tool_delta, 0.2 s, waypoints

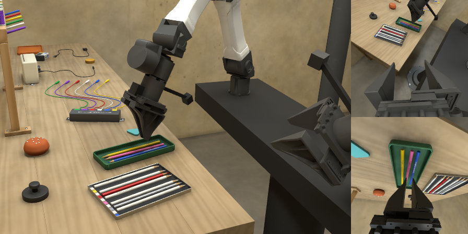R -68 439 944, -39 88 -28, 58 1 -81, 14. L 202 297 663, -56 60 57, 55 -25 80, 75. Camera 489, 1 38 92, 100 -2 0

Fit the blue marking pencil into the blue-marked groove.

R505504510501498501501
